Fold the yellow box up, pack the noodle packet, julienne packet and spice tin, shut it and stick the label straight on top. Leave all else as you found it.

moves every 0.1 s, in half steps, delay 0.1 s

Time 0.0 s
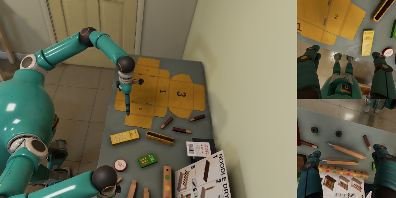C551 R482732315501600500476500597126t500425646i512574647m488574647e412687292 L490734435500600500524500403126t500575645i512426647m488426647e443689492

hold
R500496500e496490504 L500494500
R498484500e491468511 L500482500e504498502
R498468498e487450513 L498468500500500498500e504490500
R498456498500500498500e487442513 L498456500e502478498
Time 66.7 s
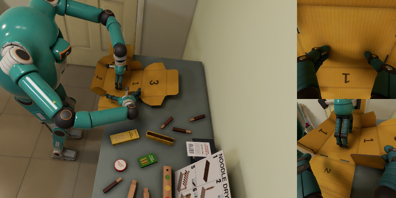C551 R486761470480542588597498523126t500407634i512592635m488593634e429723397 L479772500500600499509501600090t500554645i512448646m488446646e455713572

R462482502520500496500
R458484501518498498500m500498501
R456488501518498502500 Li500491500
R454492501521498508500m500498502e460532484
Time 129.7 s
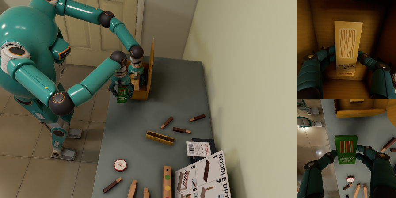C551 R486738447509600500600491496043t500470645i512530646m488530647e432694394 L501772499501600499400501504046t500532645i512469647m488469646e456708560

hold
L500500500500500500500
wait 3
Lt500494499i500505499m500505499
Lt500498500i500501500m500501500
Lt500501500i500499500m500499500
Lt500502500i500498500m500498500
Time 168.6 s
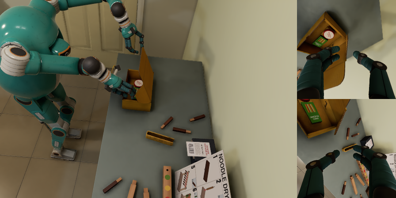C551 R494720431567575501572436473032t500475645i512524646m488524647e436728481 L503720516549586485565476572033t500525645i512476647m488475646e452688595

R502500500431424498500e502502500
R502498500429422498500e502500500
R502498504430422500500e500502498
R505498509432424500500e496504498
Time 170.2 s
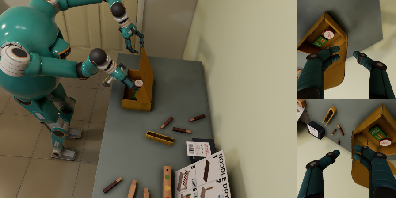C551 R499720444566575501454540579032t500475645i512524646m488524647e432735480 L502720516549586485565475572033t500525645i512476647m488475646e452688595

R499502492512494479500e489528487
R497502490515490472500e483540478
R497502488515490470500e479542478
R499502490515490470500e476540481
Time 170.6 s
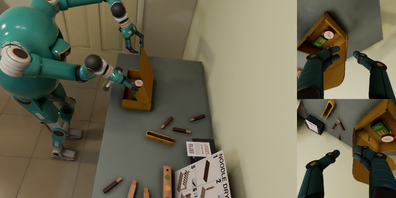C551 R499720443576565509456541580032t500475645i512524646m488524647e430740478 L503720516549586485565476572033t500525645i512476647m488475646e452688595

R499504492515490470500e472542481
R497502492515490470500e472542481
R497502494513492474500e472540481
R500500498507496493500e491524471
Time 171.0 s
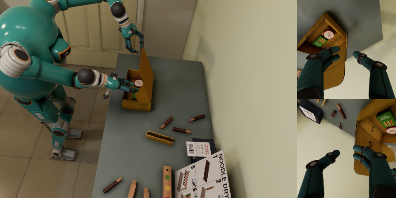C551 R499720441586547520459541581032t500475645i512524646m488524647e424749474 L503720516549586485565476572033t500525645i512476647m488475646e452688595

R502498502498500516500e515502456
R502500504491502529500
R503496506489502531500e536474462
R508476499492504521500e530492406
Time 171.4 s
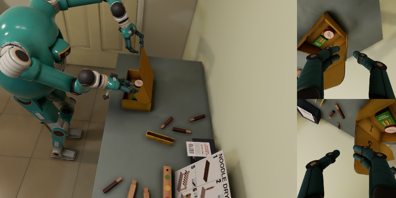C551 R499720441584550522456538581032t500475645i512524646m488524647e426751466 L502720516549586485565475572033t500525645i512476647m488475646e452688595

R510470497495504509500e510510334
R500506504496500515500e486510304
R493528509498498520500e484494357
R495518507498498518500e498484432
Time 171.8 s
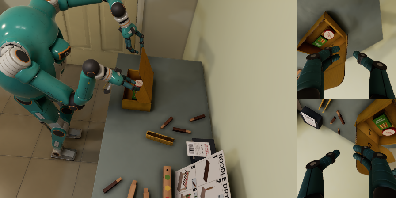C551 R500717441577562516453537580032t500475645i512524646m488524647e428751436 L503720516549586485565476572033t500525645i512476647m488475646e452688595

R499502508498498514500e510476465
R503498510494500519500e514450430
R503498508491502527500e517420401
R502500504491502531500e520406413
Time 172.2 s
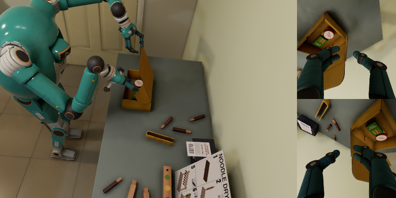C551 R499720443569571515449532580032t500475645i512524646m488524647e430744421 L503720517549586485565476572033t500525645i512476647m488475646e452688595

R503500506491502531500e521408439
R500500504494502521500e515442468
hold
R500500500 L500500500
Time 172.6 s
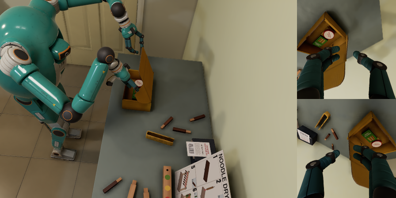C551 R500719444551586508445526579032t500474645i512524646m488524647e433726407 L503720516549586485565476572033t500525645i512476647m488475646e452688595

hold
hold
hold
hold
Re493480477
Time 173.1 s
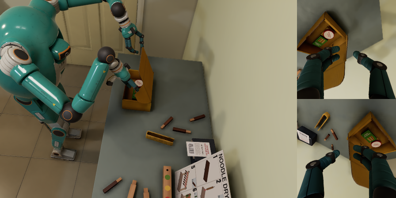C551 R500719444551586508444526579032t500474645i512524646m488524647e434726407 L503720516549586485565476572033t500525645i512476647m488475646e452688595

Re487458453
Re482448448
Re483444452
R500500500e481440454
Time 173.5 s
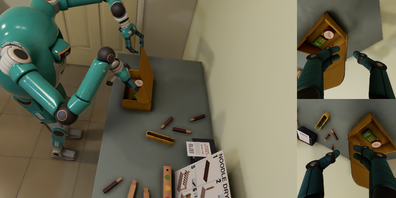C551 R500719444551586508445526579032t500474645i512524646m488524647e431719399 L503720516549586485565476572033t500525645i512476647m488475646e452688595

Re481440460
R500500500e482436466
Re483436470
R498500500e481436476
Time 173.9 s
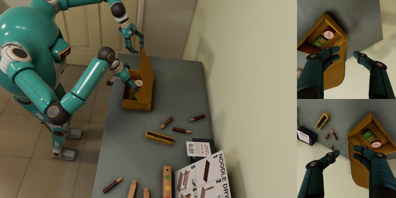C551 R500719444551586508445526579032t500474645i512524646m488524647e427705390 L503720516549586485565476572033t500525645i512476647m488475646e452688595

R498500500500500502500e482436482
Re487450489
hold
hold
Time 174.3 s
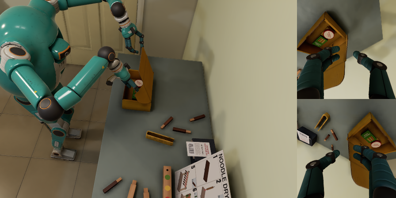C551 R499719444551586508445526579032t500474645i512524646m488524647e424692386 L503720516549586485565476572033t500525645i512476647m488475646e452688595

hold
R500500500
L500500500t500499500i500502500m500501500
R511520505500498500500 L512518499t500495500i500505500m500504500
R524544513t500501500i500499500m500498500 L528544497
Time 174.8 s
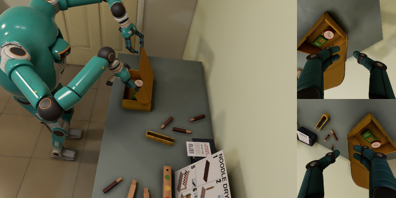C551 R499719444551586508445525579032t500474645i512524646m488524647e423692386 L503720516549586485565476572033t500525645i512476647m488475646e452688595

R530556513t500504500i500496500m500495500 L534556494t500496500i500505500m500504500
R529550509 L529548493t500496500i500505500m500504500
R519534504t500504500i500496500m500495500 L519532494t500496500i500505500m500504500
R510518501t500504500i500496500m500495500 L508520497t500496500i500505500m500504500
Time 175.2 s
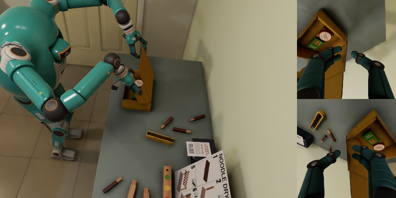C551 R505730446550586508444525579026t500477645i512522646m488521647e427698389 L509730515549586485565476572022t500520645i512482647m488480646e453693593

R504508500t500504500i500496500m500495500 L504508500t500496500i500505500m500504500
Rt500504500i500496500m500495500 Lt500496500i500505500m500504500
Rt500504500i500496500m500495500 Lt500496500i500505500m500504500
Rt500504500i500496500m500495500 Lt500496500i500505500m500504500
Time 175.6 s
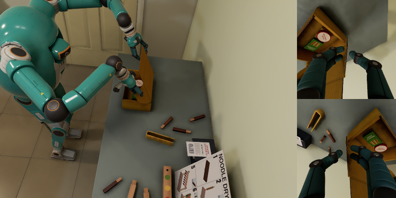C551 R507733446551586508444525579017t500482645i512517646m488515647e427699389 L510733515549586485565476572011t500515645i512487647m488485646e453695592

Rt500504500i500496500m500495500 Lt500496500i500505500m500504500
Rt500504500i500496500m500495500 Lt500496500i500505500m500504500
Rt500504501i500496501m500495500 Lt500496500i500504500m500504500
Rt500504501i500496501m500494500 Lt500501500i500501499m500504500
